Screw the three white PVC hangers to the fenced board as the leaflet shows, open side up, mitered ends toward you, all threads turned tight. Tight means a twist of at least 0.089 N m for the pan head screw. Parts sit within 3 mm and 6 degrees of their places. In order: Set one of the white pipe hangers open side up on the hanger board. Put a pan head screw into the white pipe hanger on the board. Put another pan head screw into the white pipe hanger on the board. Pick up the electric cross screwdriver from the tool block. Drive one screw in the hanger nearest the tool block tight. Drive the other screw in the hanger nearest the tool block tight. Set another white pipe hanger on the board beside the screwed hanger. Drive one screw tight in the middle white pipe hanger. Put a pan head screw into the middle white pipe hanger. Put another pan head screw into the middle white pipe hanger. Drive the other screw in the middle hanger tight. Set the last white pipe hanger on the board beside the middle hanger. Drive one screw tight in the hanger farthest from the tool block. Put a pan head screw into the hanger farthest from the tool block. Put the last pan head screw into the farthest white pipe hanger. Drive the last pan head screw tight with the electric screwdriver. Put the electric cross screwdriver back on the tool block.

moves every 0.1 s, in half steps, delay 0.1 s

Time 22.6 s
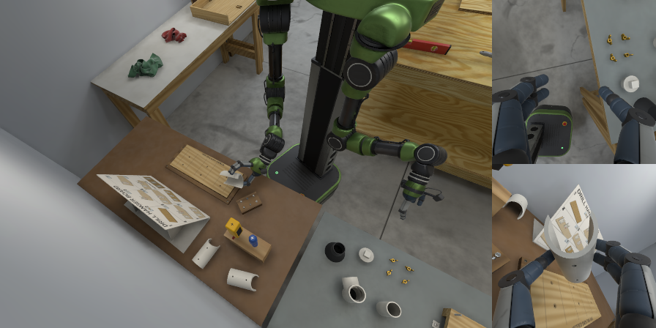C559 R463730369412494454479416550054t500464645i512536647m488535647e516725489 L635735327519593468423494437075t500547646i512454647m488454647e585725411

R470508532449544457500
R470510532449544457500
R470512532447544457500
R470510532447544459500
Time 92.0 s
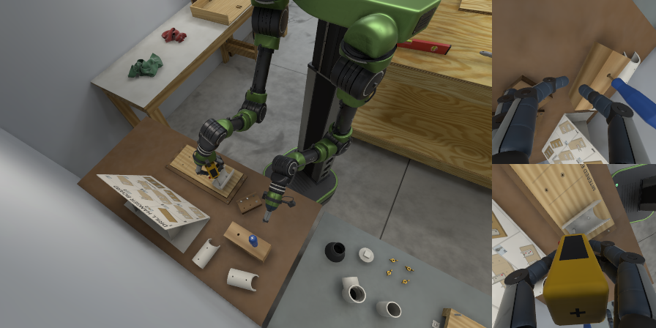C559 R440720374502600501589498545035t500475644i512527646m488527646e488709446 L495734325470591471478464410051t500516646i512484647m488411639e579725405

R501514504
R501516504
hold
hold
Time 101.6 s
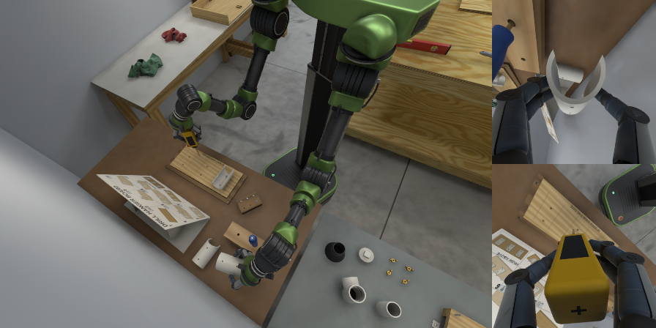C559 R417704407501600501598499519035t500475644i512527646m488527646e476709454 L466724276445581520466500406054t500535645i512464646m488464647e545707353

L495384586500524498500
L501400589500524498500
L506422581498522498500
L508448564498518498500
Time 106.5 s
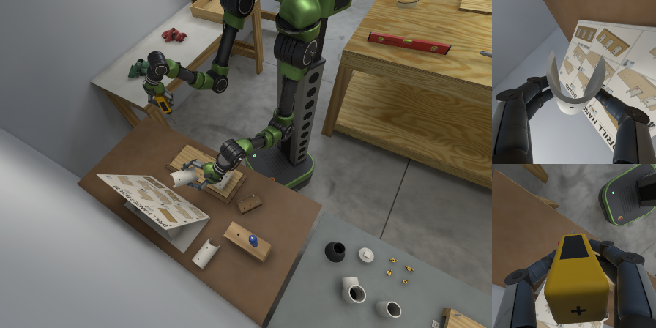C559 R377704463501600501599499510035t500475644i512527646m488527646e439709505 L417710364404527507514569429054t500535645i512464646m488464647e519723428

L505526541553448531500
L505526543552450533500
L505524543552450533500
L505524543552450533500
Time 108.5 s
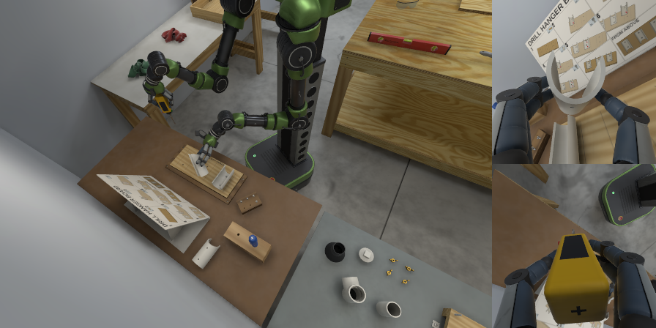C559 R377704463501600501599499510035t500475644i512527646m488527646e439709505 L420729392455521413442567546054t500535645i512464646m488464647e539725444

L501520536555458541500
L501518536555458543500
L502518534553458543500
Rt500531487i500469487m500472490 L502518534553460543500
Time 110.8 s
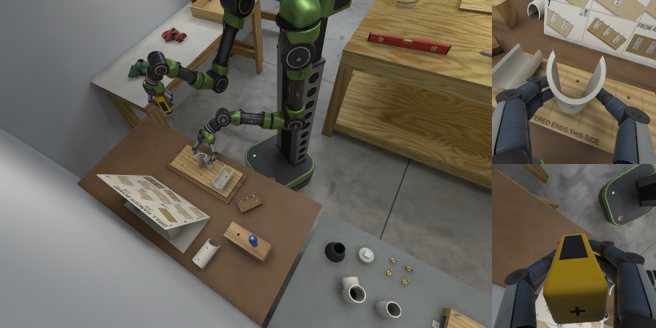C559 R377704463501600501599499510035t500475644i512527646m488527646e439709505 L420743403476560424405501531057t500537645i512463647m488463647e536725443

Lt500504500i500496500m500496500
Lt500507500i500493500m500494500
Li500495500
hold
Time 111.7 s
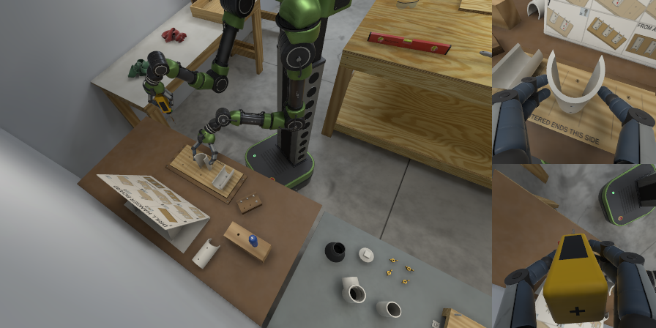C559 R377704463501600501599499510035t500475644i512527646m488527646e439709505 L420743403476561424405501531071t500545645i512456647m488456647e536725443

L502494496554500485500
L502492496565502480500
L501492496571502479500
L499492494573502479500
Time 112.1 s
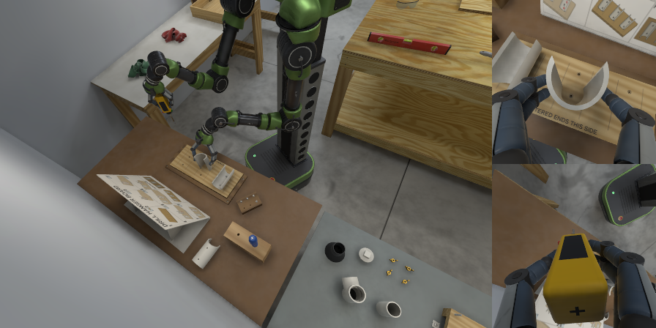C559 R377704463501600501599499510035t500475644i512527646m488527646e439709505 L421743403480576438405500530071t500545645i512456647m488456647e530725443

L499492492573502479500
L499492492573500477500
L499492490573500477500
L499494490573500477500
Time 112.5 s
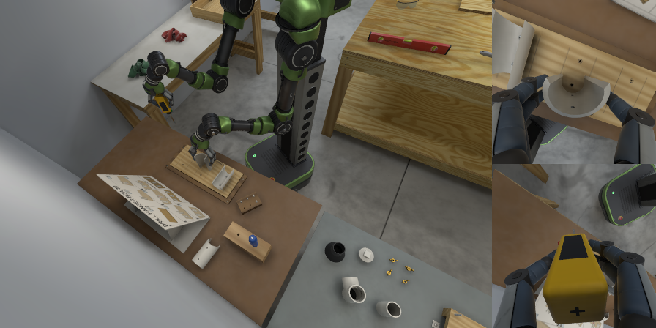C559 R377704463501600501599499510035t500475644i512527646m488527646e439709505 L420743403490595471405500531071t500545645i512456647m488456647e517724438

L499496490573500477500
L499496490573500477500
L499498490573500477500
L499498490573500479500
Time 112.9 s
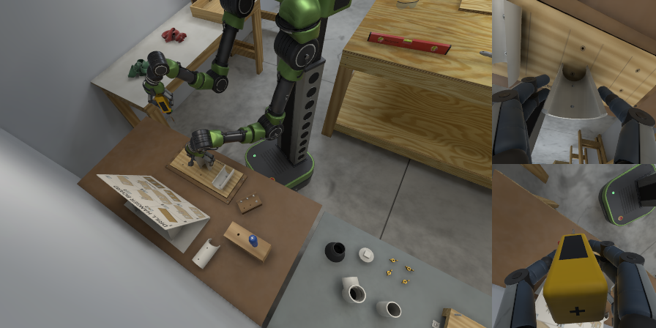C559 R377704463501600501599499510035t500474644i512527646m488527646e439709505 L420743402505599514405500531071t500545645i512456647m488456647e505720428

L499500490573500479500
L499502490573500479500
L499502490573500477500
L499504492571500477500
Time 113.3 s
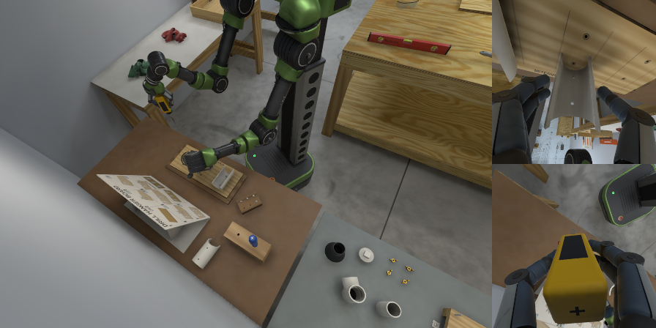C559 R377704463501600501599499510035t500474644i512527646m488527646e439709505 L420743401515588546405500531071t500545645i512456647m488456647e497714417

L499504494569500479500
L501504496561500481500
L502502498548500486500
L502500498535500490500
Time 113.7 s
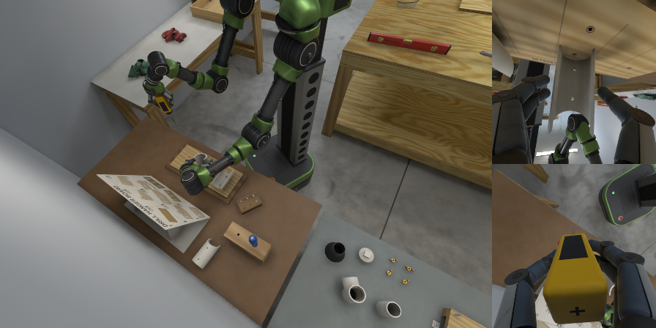C559 R377704463501600501599499510035t500474644i512527646m488527646e439709505 L420744401525562574405500532071t500545645i512456647m488456647e489707407

L502500500525500493500
hold
L502500502508498497500
L502498502
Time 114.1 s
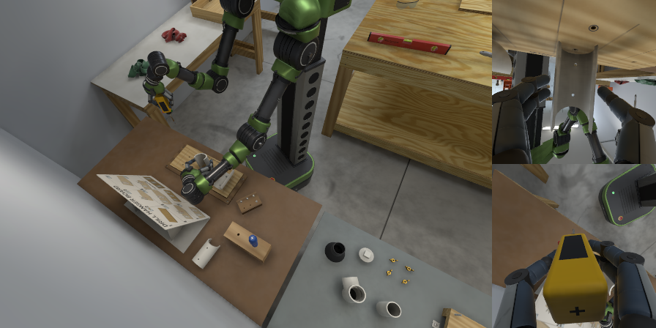C559 R377704463501600501599499510035t500474644i512527646m488527646e439709505 L420744400528544585405500532071t500545645i512456647m488456647e485702403

hold
L502498502500500500500
L502498502
hold
Lt500495500i500504500m500504500
Lt500488500i500512500m500512500
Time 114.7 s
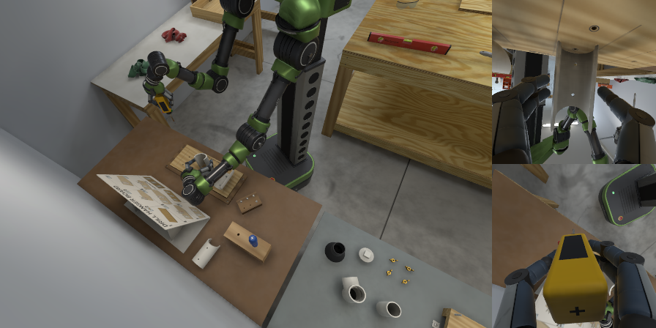C559 R377704463501600501599499510035t500474644i512527646m488527646e439709505 L420744400528542586405500531071t500545645i512456647m488456647e485702402

Lt500488500i500512500m500512500
Lt500497500i500502500m500502500
Lt500495499i500503499m500502499
Lt500490498i500507499m500506499
L502496502t500489498i500509499m500508499
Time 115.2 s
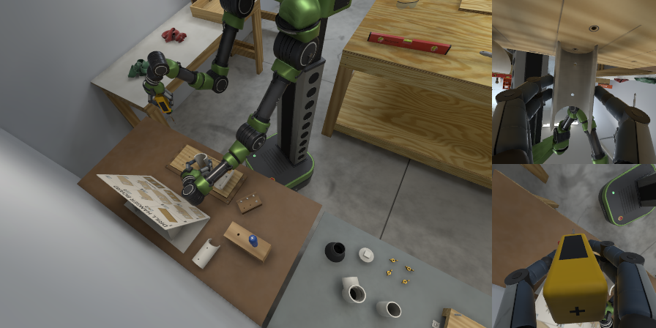C559 R377704463501600501599499510035t500474644i512527646m488527646e439709505 L420744400528542586405500531056t500537645i512463647m488464647e485702402

L502486502t500487498i500511499m500510499
L504476502498500502500
L503468504489502505500
L505464507481504510500i500511498
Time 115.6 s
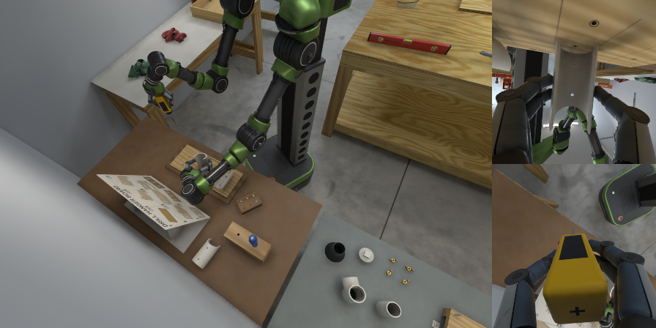C559 R377704463501600501599499510035t500474644i512527646m488527646e439709505 L420742400528542586405500531054t500535645i512463647m488464647e485702403

L507464511464506516500
L508468515451506524500
L510474519440508529500
L511478522436510530500
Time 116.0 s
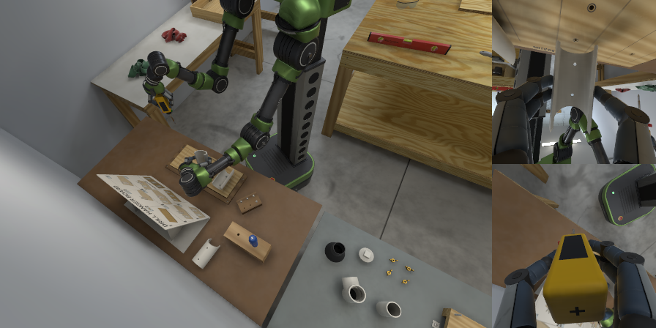C559 R377704463501600501599499510035t500474644i512527646m488527646e439709505 L420738401526560576406497534054t500535645i512463647m488464647e489707407

L513486522434510530500
L513492522433510532500
L513498522431510532500
L513502522431510532500
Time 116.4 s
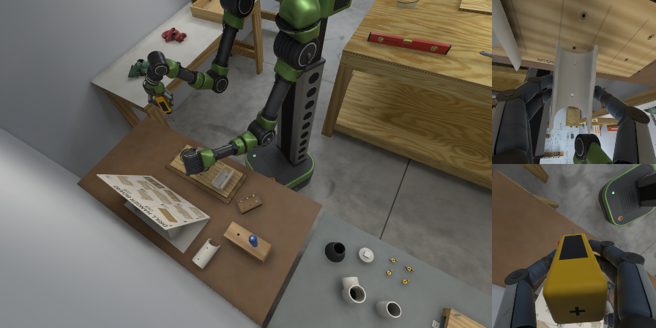C559 R377704463501600501599499510035t500474644i512527646m488527646e439709505 L422737404516586549409494540054t500535645i512463647m488464647e496714416

L513508522431510532500
L513514522433510532500
L513522522433508532500
L513526522433508532500
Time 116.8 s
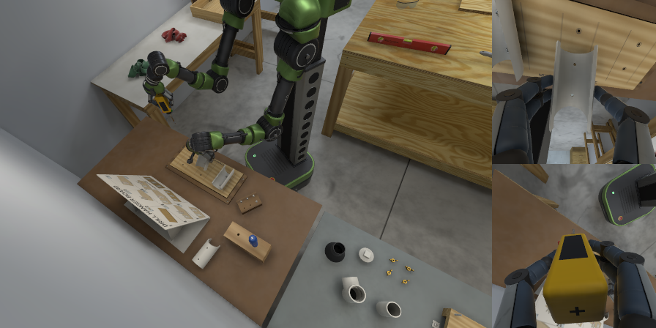C559 R377704463501600501599499510035t500474644i512527646m488527646e439709505 L423738406504598519411494546054t500535645i512463647m488464647e505720427

L514530520436508530500
L512530518440508527500
L510528515449508522500
L509524511459506519500
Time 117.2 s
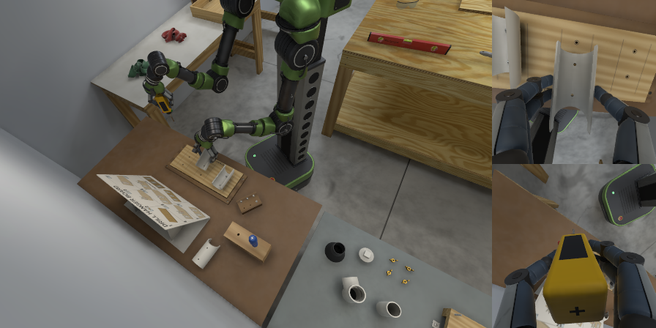C559 R377704463501600501599499510035t500474644i512527646m488527646e439709505 L424744408486597482415497552054t500535645i512463647m488464647e519724438

L507518509470504514500
L507514507478504511500
hold
hold
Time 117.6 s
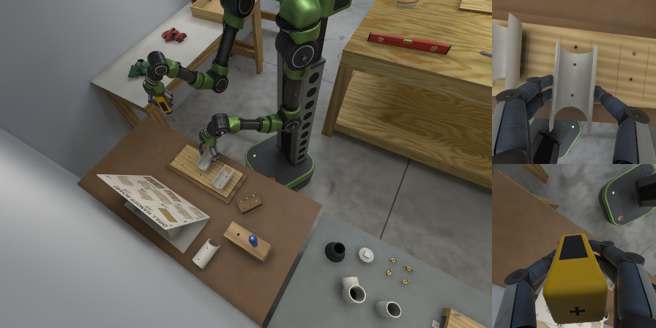C559 R377704463501600501599499510035t500474644i512527646m488527646e439709505 L425747409478592467416499554054t500535645i512463647m488464647e529725442

hold
hold
hold
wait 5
L490504485498498500500
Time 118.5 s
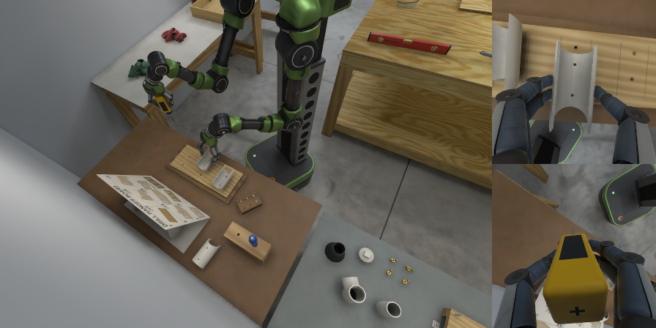C559 R377704463501600501599499510035t500474644i512527646m488527646e439709505 L425747409477591466416499555054t500535645i512463647m488464647e531725443

L480508469
L473512458496498501500
L473512458
L480512467
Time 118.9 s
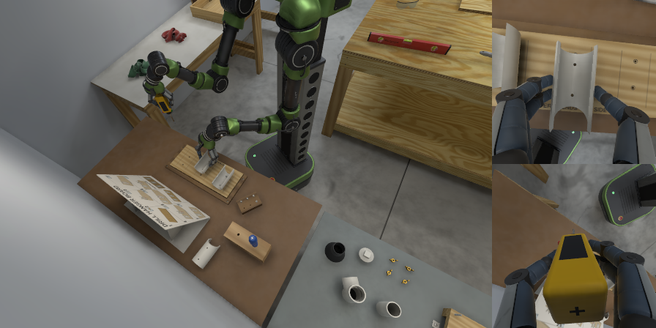C559 R377704463501600501599499510035t500474644i512527646m488527646e439709505 L422748405477590464416500554054t500535645i512463647m488464647e528725442

L489512478
L496512487
L499512496
L500508500
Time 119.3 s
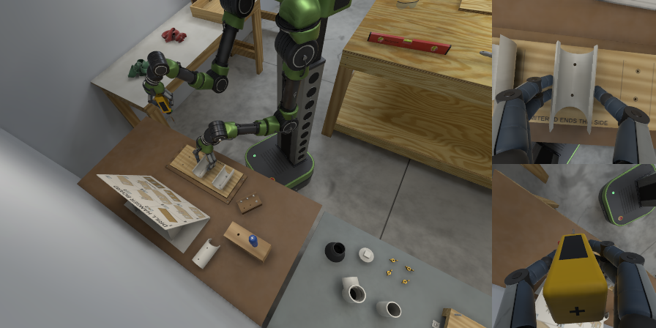C559 R377704463501600501599499510035t500474644i512527646m488527646e439709505 L420751401476590464416500554054t500535645i512463647m488464647e526725441

hold
hold
hold
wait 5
Lt500491499i500509499m500508499
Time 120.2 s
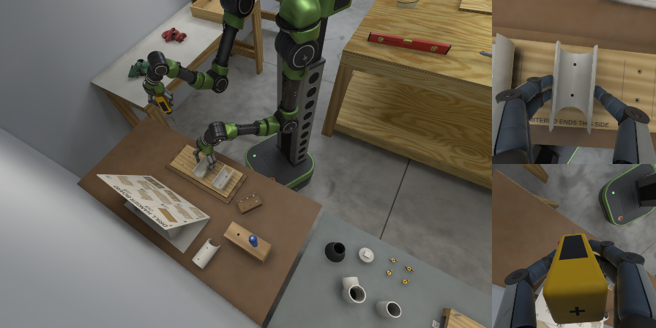C559 R377704463501600501599499510035t500474644i512527646m488527646e439709505 L420752401476590464416500554054t500535645i512463647m488464647e526725441

Lt500496500i500503500m500503500
Lt500501500i500499500m500499500
Lt500502500i500498500m500498500
L502500500t500503500i500497500m500497500
Lt500504500i500496500m500496500
Lt500508500i500493500m500493500
Li500495500
hold
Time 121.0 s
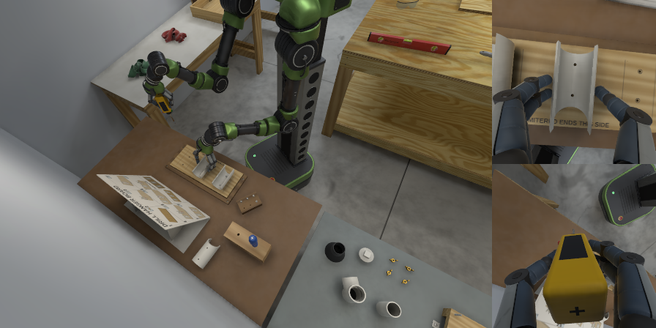C559 R377704463501600501599499510035t500474644i512527646m488527646e439709505 L420752401476590464416500554065t500541645i512458647m488459647e526725441

hold
L502496502m500499500
L503488504
L505476507
L507458509
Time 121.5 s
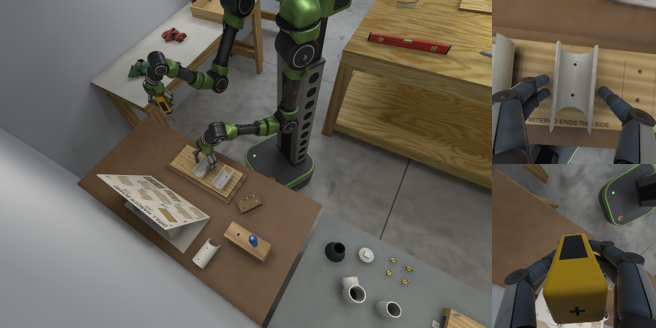C559 R377704463501600501599499510035t500474644i512527646m488527646e439709505 L420751401476590464416500554073t500546645i512456647m488456647e526725441

L509444509496502499500
L507430493484508498500
L506422469468518498500
L499426443452528496500
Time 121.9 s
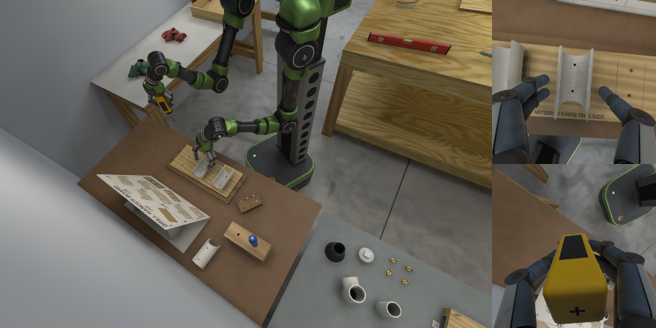C559 R377704463501600501599499510035t500474644i512527646m488527646e439709505 L420746402476590463416500555073t500546645i512456647m488455647e525725440

L495434425442536495500
L492444418437540492500
L490448418435544490500
L490448422435544490500
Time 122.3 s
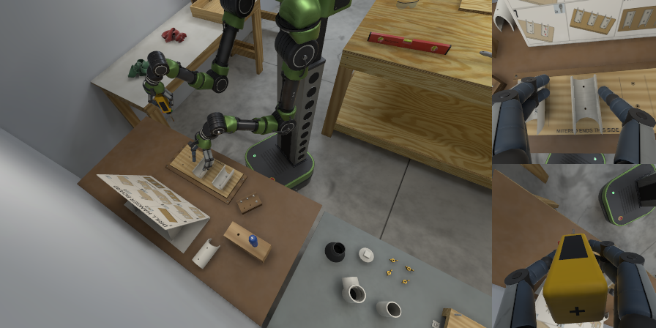C559 R377704463501600501599499510035t500474644i512527646m488527646e439709505 L420734391470577444427519565073t500546645i512456647m488455647e523724439

L489446428435544488500
L488446436435544486500
L487448440436544484500
L486450448436546480500
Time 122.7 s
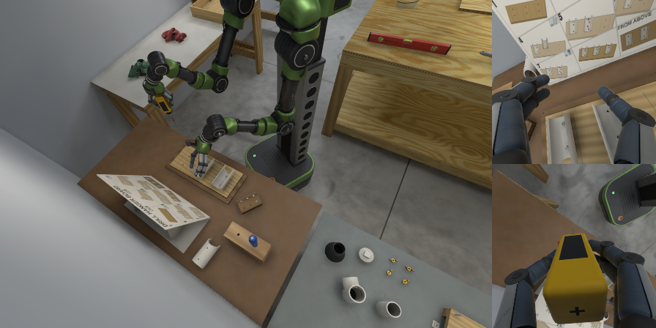C559 R377704463501600501599499510035t500474644i512527646m488527646e439709505 L417725379458557429445546570073t500546645i512456647m488455647e521724438

L488454452438546478500
L487456458439546476500
L488458464441546476500
L488462468441548474500
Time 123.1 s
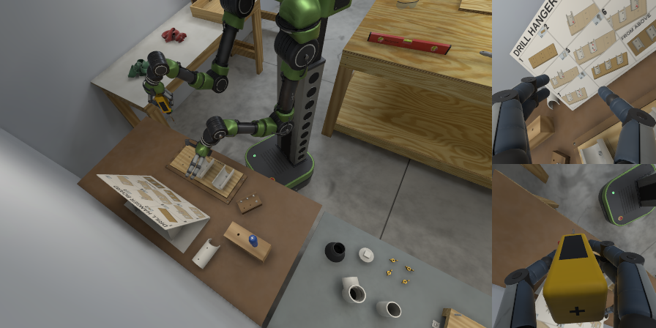C559 R377704463501600501599499510035t500474644i512527646m488527646e439709505 L415718371445538425467573560073t500546645i512456647m488455647e520724437

L489468474443548473500
L491474479443548471500
L492478483443548469500
L494484487446548467500
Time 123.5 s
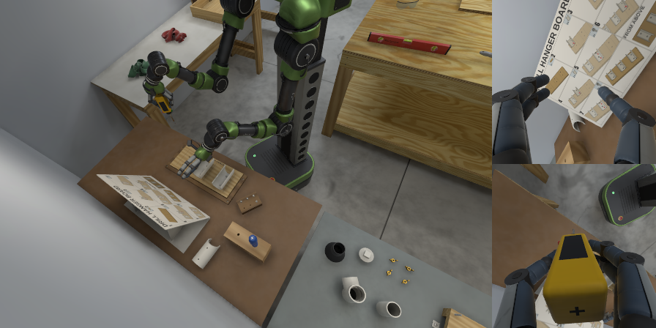C559 R377704463501600501599499510035t500474644i512527646m488527646e439709505 L412712367431524432491591540073t500546645i512456647m488455647e519724435

L497490490448548465500
L501498492448548463500
L503504494450548461500
L507510495451548459500
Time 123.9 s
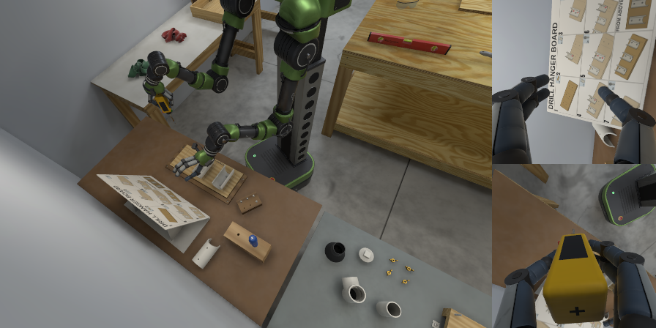C559 R377704463501600501599499510035t500474644i512527646m488527646e439709505 L411711365419519445515598512073t500546645i512456647m488455647e518724434

L510516497453550458500
L517522496455550456500
L521526497457550454500
L527530497460550453500
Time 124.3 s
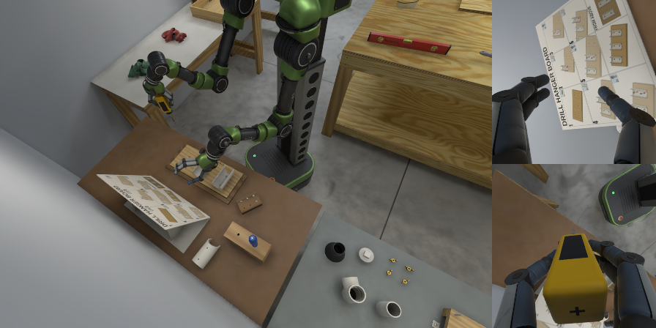C559 R377704463501600501599499510035t500474644i512527646m488527646e439709505 L412713364411525462534592480073t500546645i512456647m488455647e518723433

L531536496460548453500
L537540495462548451500
L543544493464550449500
L549544492464550447500
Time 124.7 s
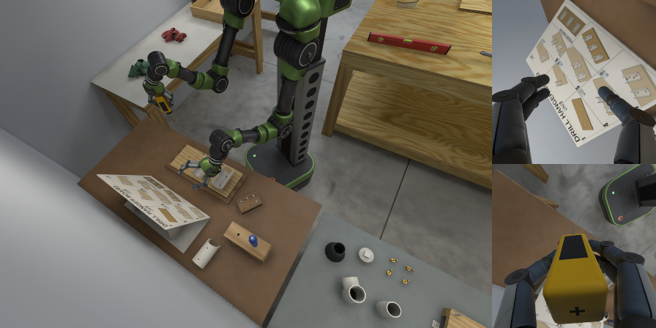C559 R377704463501600501599499510035t500474644i512527646m488527646e439709505 L416719364411541478546574451073t500546645i512456647m488455647e518723432

L556546491467550445500
L562548490469550446500
L568548486471548444500
L574548485473548444500
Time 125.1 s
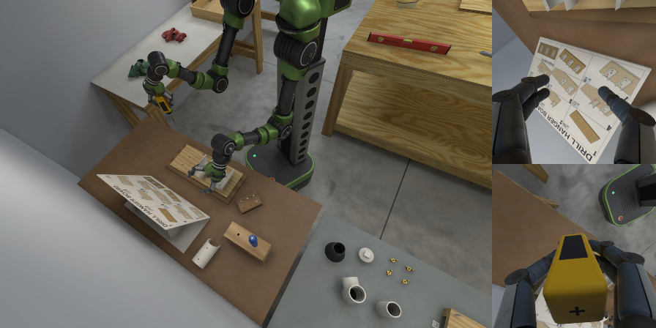C559 R377704463501600501599499510035t500474644i512527646m488527646e439709505 L423726362422561491547550427073t500546645i512456647m488455647e517723430

L579546482475548442500
Ri500469486m500473491 L585544481477550441500
L590540477480550439500
L596538476481548439500
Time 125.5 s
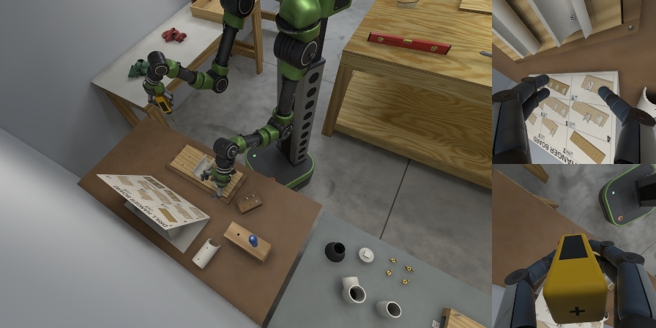C559 R377704463501600501599499510035t500474644i512527646m488527646e439709505 L435734360442581499537525411073t500546645i512456647m488455647e518723429

L598534474483548439500
L602530471486548438500
L602524471488546438500
L592520473491540446500
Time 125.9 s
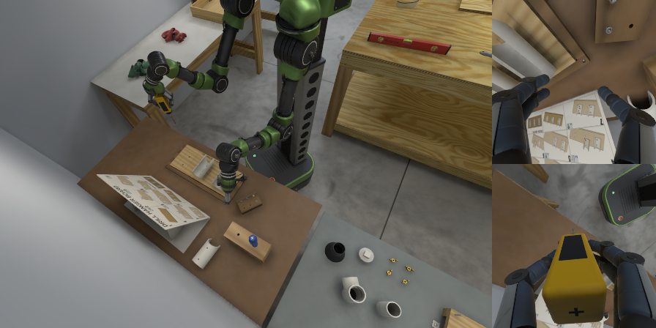C559 R377704463501600501599499510035t500474644i512526646m488527646e439709505 L450741355470596502518508402073t500546645i512456647m488455647e518723428

L575520479494532455500
L552522486496522469500
L533526492496514481500
L516526498
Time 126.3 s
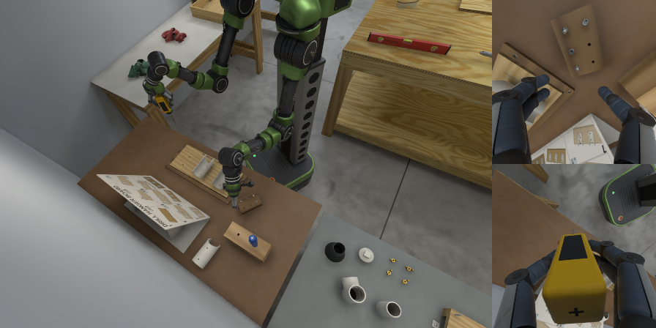C559 R377704463501600501599499510035t500474644i512526646m488527646e439709505 L462744352494600501501501400073t500546645i512456647m488455647e519723428

L508524501
hold
L502508502
hold
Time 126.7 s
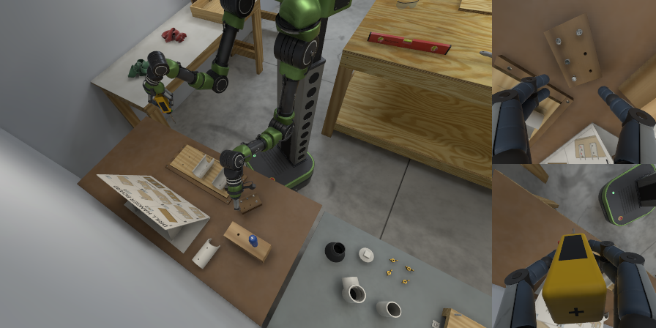C559 R377704463501600501599499510035t500474644i512526646m488527646e439709505 L465748351500600500496500400073t500546645i512456647m488455647e520723429

hold
hold
Lt500493500i500507500m500492500
Lt500476501i500518501m500488501
Li500518501m500483499
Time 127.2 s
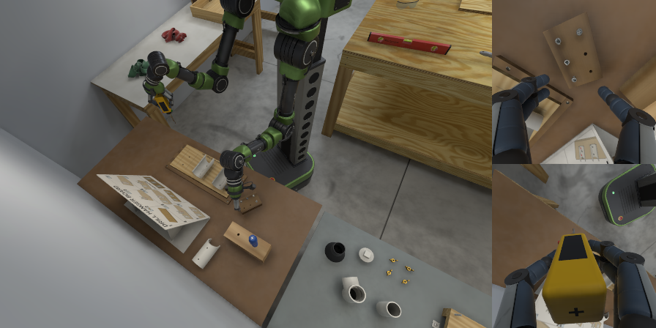C559 R377704463501600501599499510035t500474644i512526646m488527646e439709505 L465749351500600500496500400072t500545645i512457647m488454647e520723429

Lt500478500i500517500m500482497
Lt500488499i500515499m500483497
Lm500487497
Lm500490498
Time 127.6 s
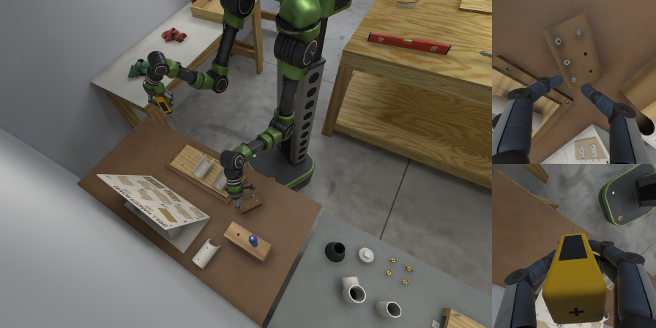C559 R377704463501600501599499510035t500474644i512526646m488527646e439709505 L465749351500600500496500400046t500518646i512477647m488433645e520723429

Lm500491498
Lm500492498
Lm500492498
Lm500492497
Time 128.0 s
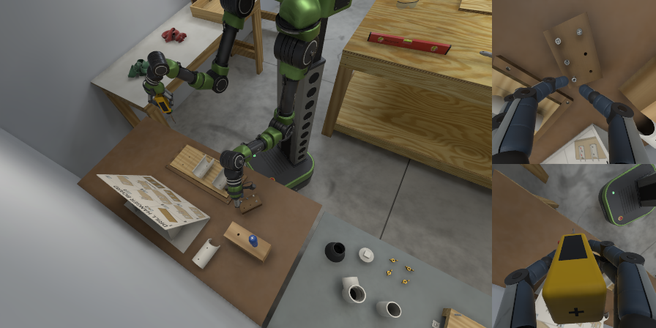C559 R377704463501600501599499510035t500474644i512526646m488527646e439709505 L465748351500600500496500400046t500516645i512484647m488422643e520723429

Lm500492497
hold
hold
L502510502
L502520500
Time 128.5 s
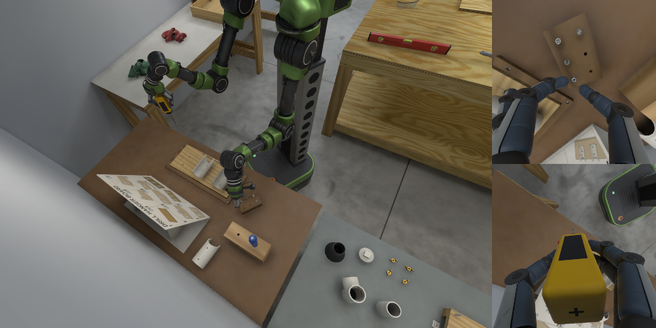C559 R377704463501600501599499510035t500474644i512526646m488527646e439709505 L465748351500600500496500400052t500516645i512484647m488410639e520723429

L502528500
L502526500m500500499
L502520502
L502512502m500500499
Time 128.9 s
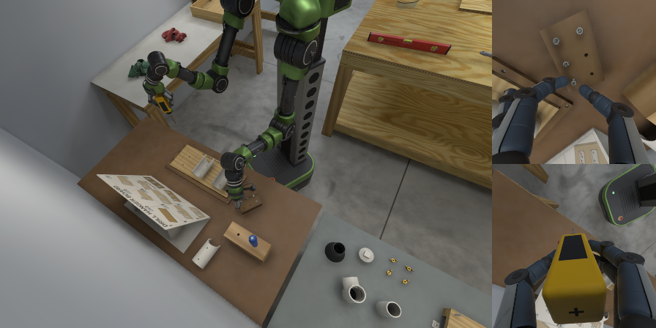C559 R377704463501600501599499510035t500474644i512526646m488527646e439709505 L465752350500600500496500400052t500516645i512484647m488410639e521723430

L502508502
Lm500500501
Lm500501501
Lm500500501
